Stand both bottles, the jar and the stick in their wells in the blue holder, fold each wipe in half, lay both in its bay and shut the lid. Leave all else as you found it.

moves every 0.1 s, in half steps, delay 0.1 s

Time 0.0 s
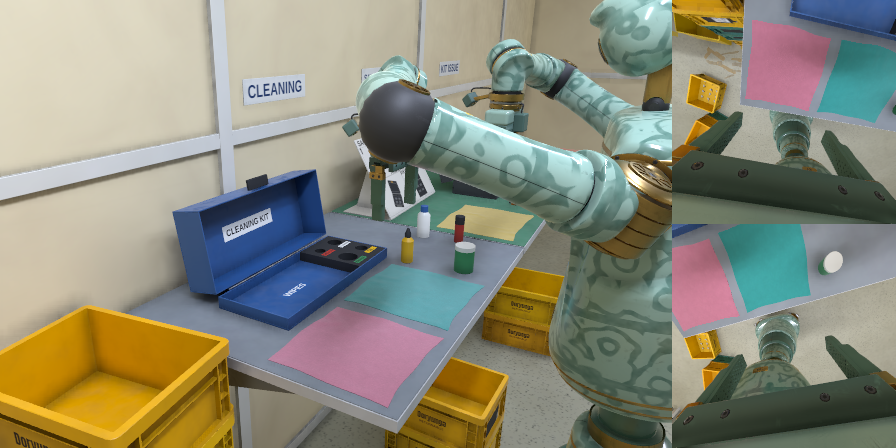C519 R589565524500600500556500583110e636521577 L529572474501600499555500583110e521522402

hold
B501500500
B504501501
R500500500 L500500500 B509503501
B513504502
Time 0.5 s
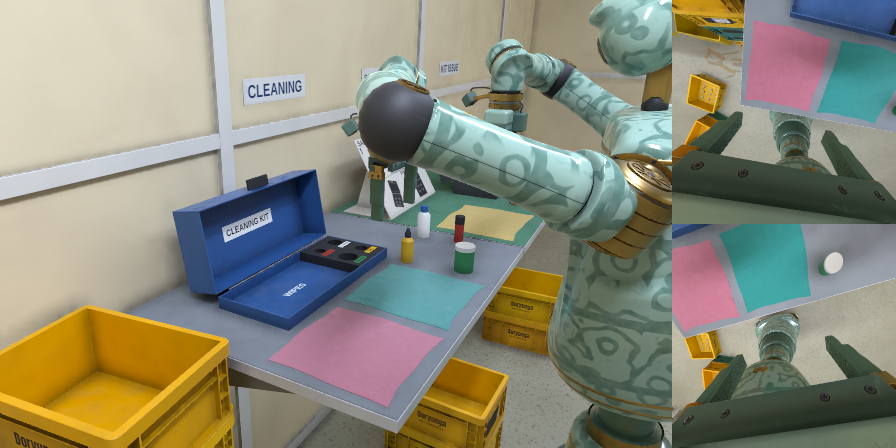C519 R588564524500600500556500583110e636521578 L528572474501600499555500584110e520522403

B516504502
B519505503
B522506503
B524507503
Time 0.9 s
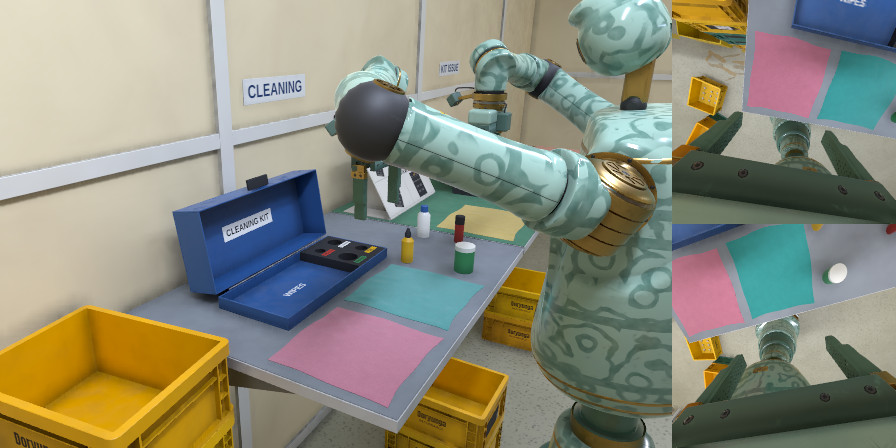C519 R579565527500600500555500583110e625521581 L519572476501600499554500584110e511522405

B526507504
B527507504
B527508504
B526508503
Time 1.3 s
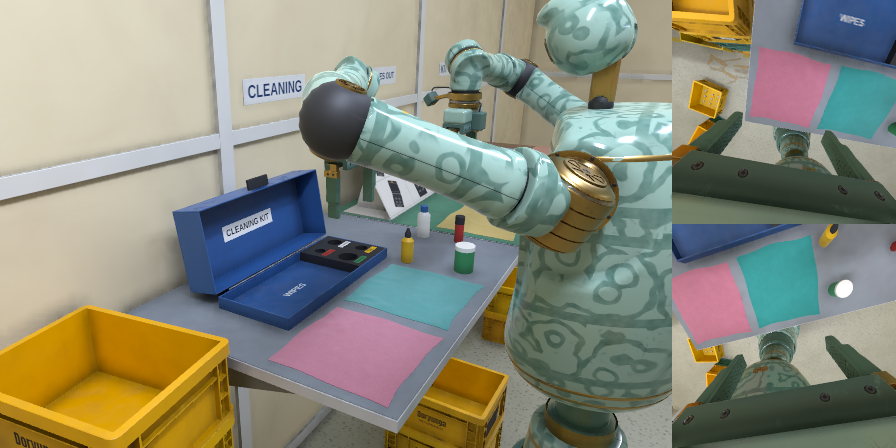C519 R568565529500600500554500584110e616521583 L509573478501600499553500585110e503522406

B524507503
B522506503
B519505503
B516504502
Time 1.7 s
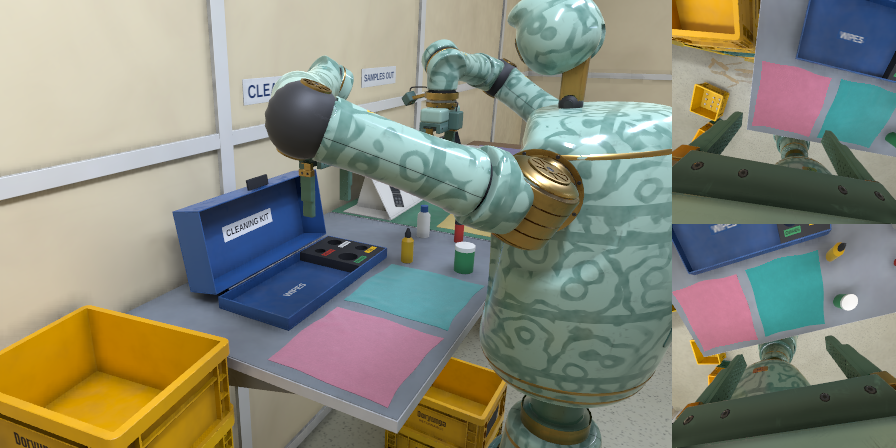C519 R557565532500600500554500584110e604521586 L498573480501600499553500585110e493522408

B512503502
B508502501
hold
hold
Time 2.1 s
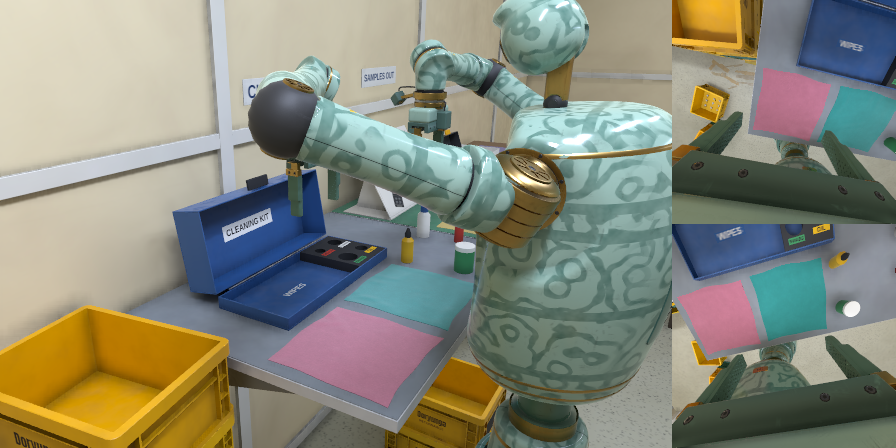C519 R552565533500600500553500585110e598521588 L493573481501600499552500585110e488522409

hold
hold
hold
R507514530
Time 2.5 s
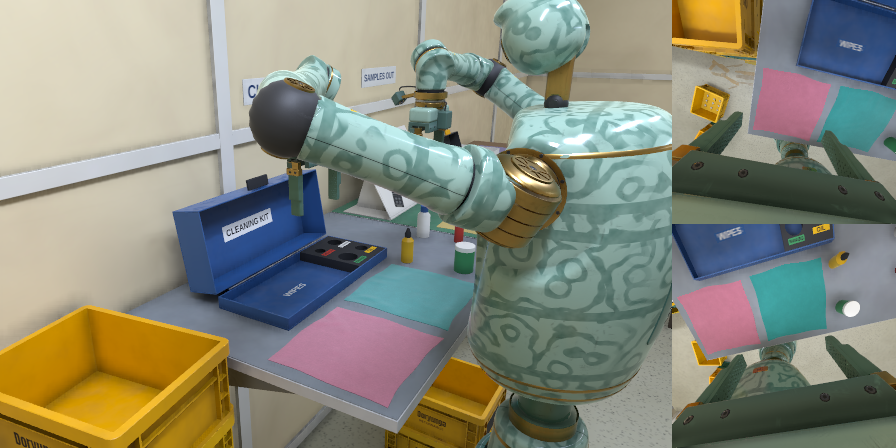C519 R552565533500600500553500585110e598521588 L494572481501600499552500585110e488522409

R514528562
R520538583502504504500
R519542592504506505500
R518544595510510507500
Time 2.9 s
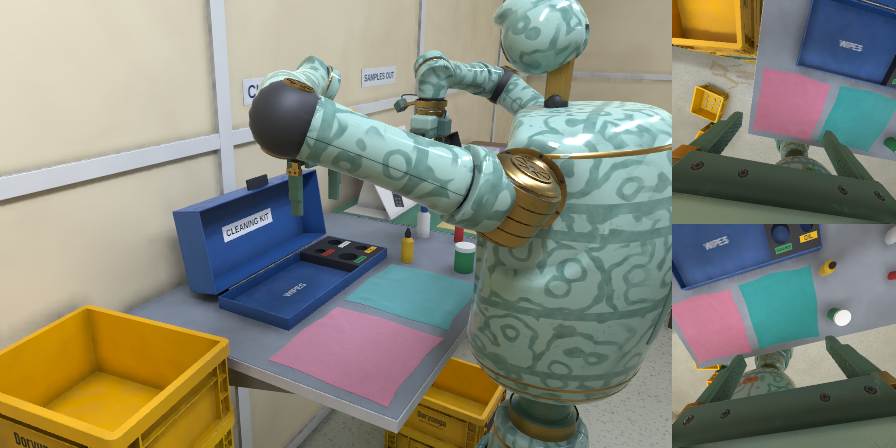C519 R555571547498600501555501584110e608526593 L494572481501600499552500585110e488522409

R519544597512514508495
R520544598511516510500
R520544598511516510496
R518544599513516510500
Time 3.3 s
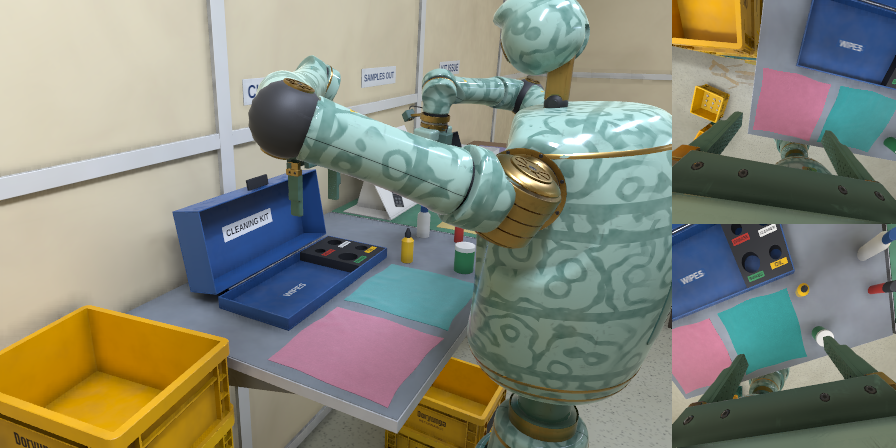C519 R559581568492599508563499578101e625533597 L494572481501600499552500585110e488522409

R517544597513516510495
R517544597513516510500
R518542599513516510496
R518544599511516510500
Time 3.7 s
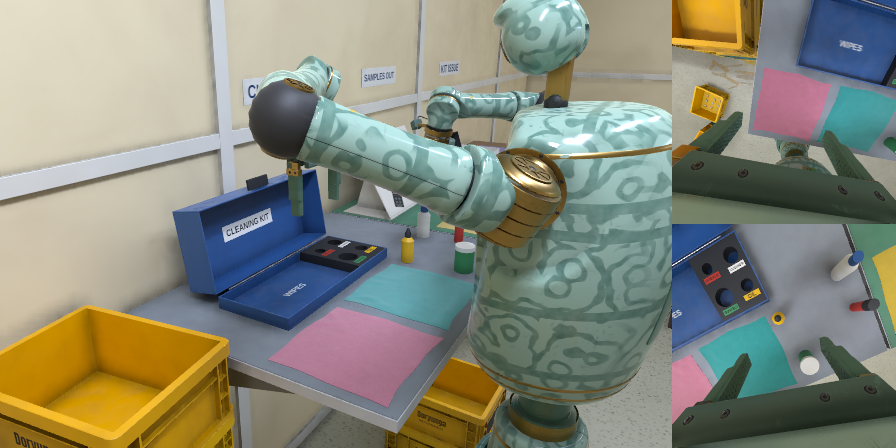C519 R563592593487597518573497568092e641543596 L494572481501600499552500585110e488522409

R518544599512516512495
R519542601514516511500
R518542599513516510500
R518542599513516510500
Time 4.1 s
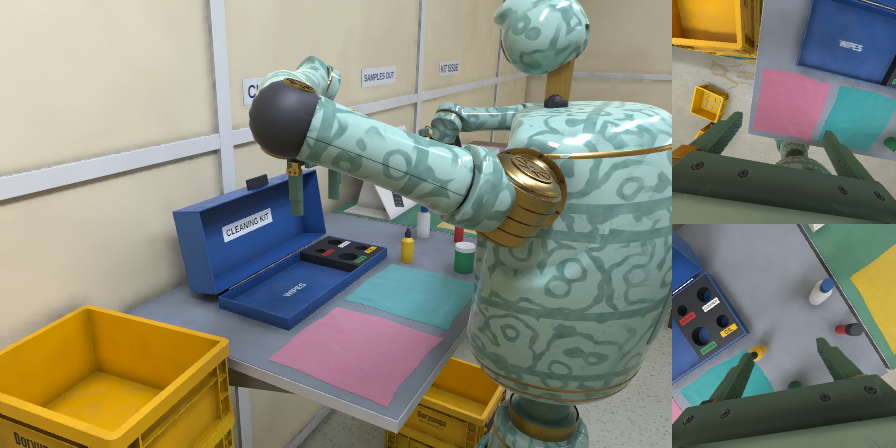C519 R567601612483595527580498560087e648547595 L494572481501600499552500585110e488522409

R518542599512516512500
R519542601512516512500
R519540597511514510497
R515534583510510507500
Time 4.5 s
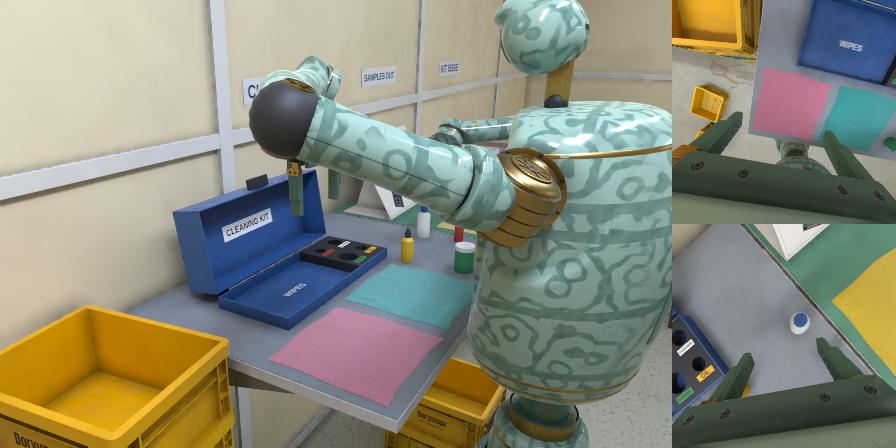C519 R571611633479591536586500550085e651550594 L494572481501600499552500585110e488522409

R511528565
R506516537
hold
hold
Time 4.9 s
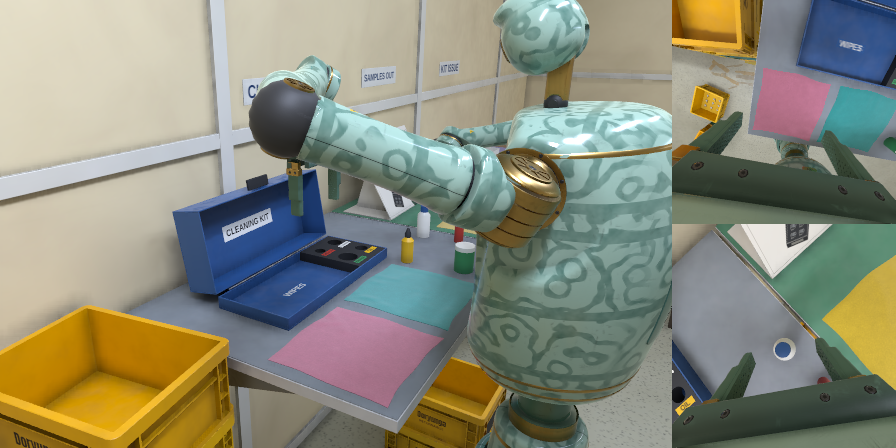C519 R573616645479589539588500548084e649551594 L494572481501600499552500585110e488522409

hold
hold
hold
R498528501
R496558502501500502485
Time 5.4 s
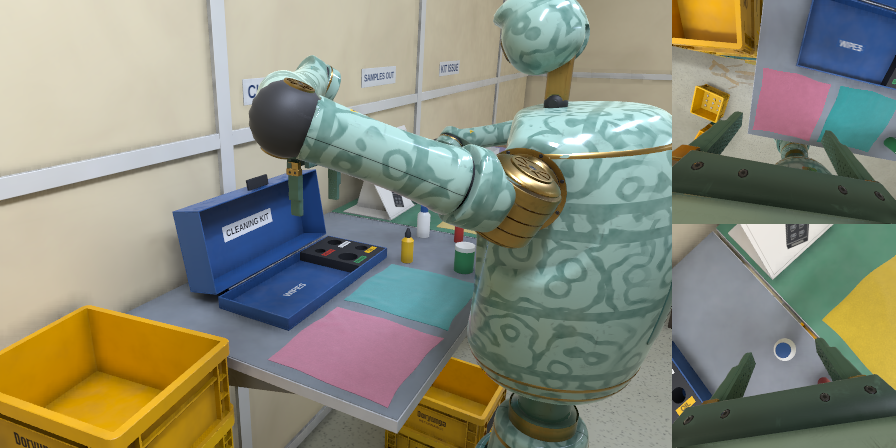C519 R573616645479589540588500548084e649551594 L494572481501600499552500585110e488522409

R492576506e471510509
R488576512500500500489e461510511
R490560513
R492538512
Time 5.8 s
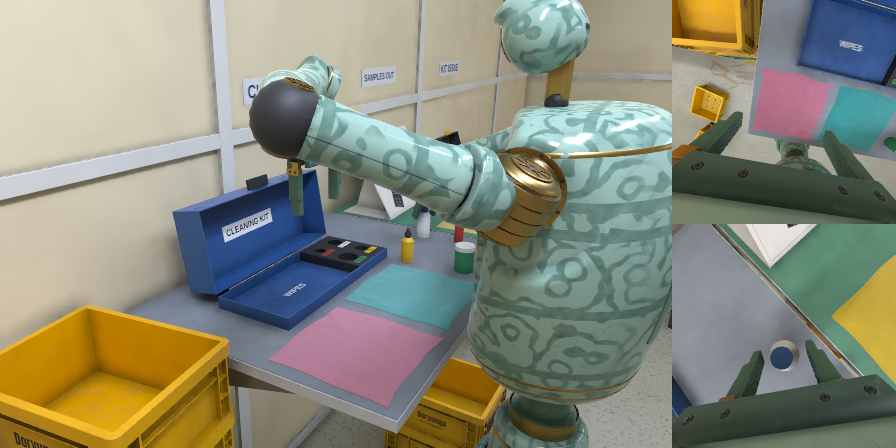C519 R571631646479589540588500548058e643553596 L494572481501600499552500585110e488522409

R497516508
R501504502
hold
R500498500500500500460
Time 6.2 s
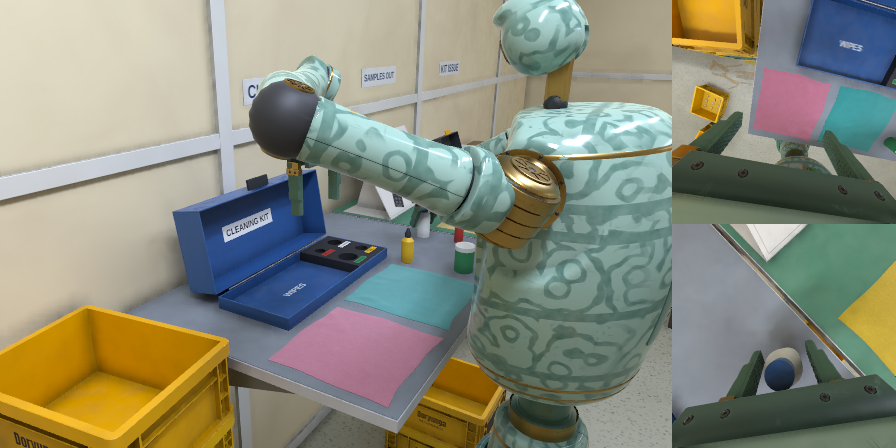C519 R570636648479589540588500548058e640555597 L494572481501600499552500585110e488522409

R500500500500500500460
R500500500500500500460
R502500499500500500490
R502500499500500500490
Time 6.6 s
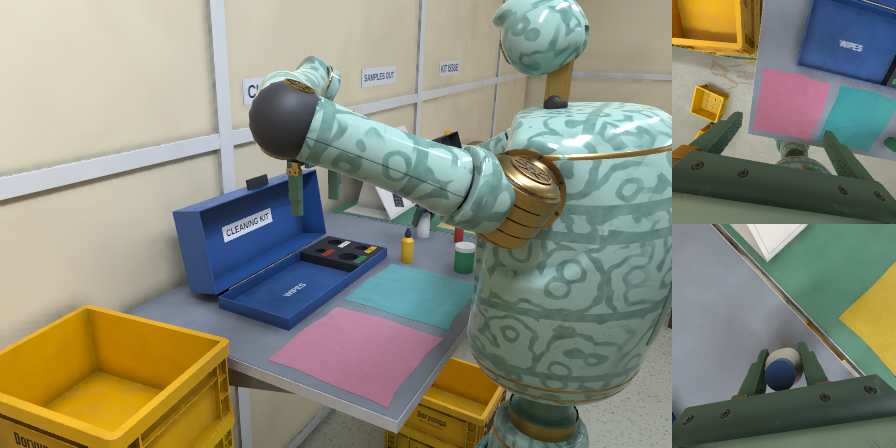C519 R570636648479589540588500548039e640555597 L494572481501600499552500585110e488522409

R502500499500500500490
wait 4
R486474493
R469450485
R442448473
R420464463
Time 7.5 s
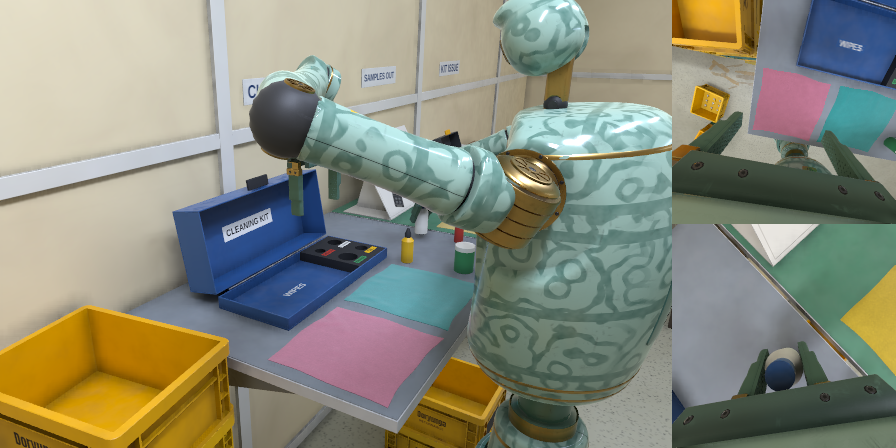C519 R566630646479589540588500547039e637553597 L494572481501600499552500585110e488522409

R407482458
R404492457
R406496456
R409494457
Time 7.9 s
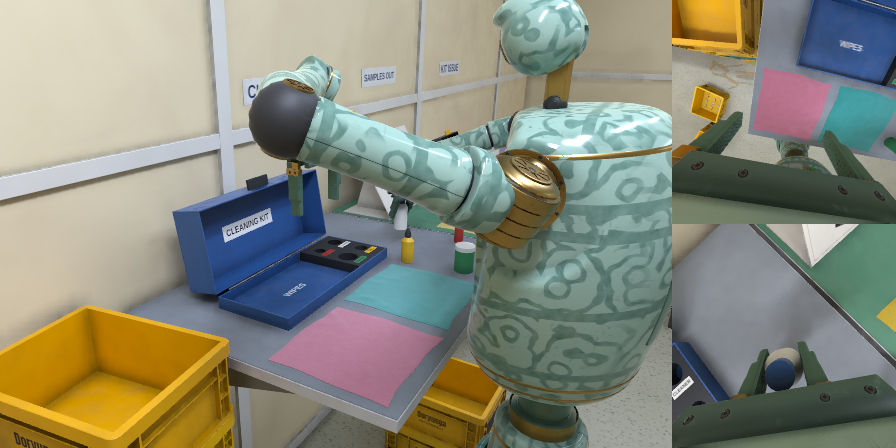C519 R548627638479589540588500548039e626553599 L494572481501600499552500585110e488522409

R408494456
R408496456
R406496456
R406494456
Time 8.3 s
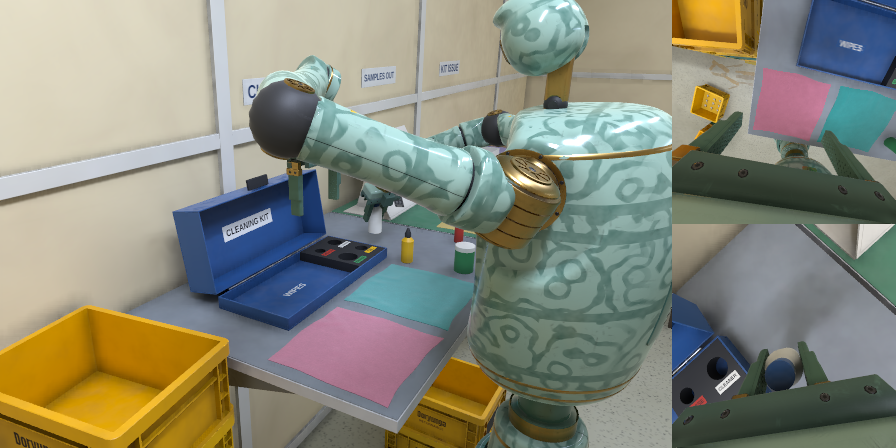C519 R528626629479589540588500547039e607553597 L494572481501600499552500585110e488522409

R409496457
R411500458
R427504465501500502500
R447506473
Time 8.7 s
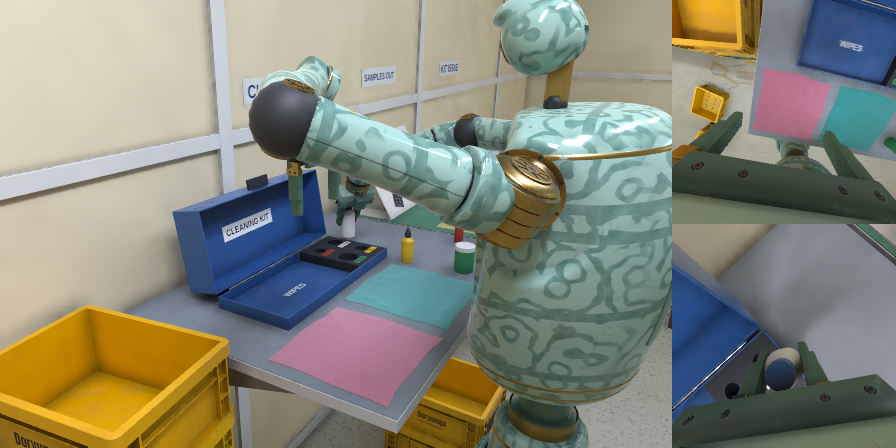C519 R508626620479590539588500547039e588555589 L494572481501600499552500585110e488522409

R472504486
hold
hold
hold
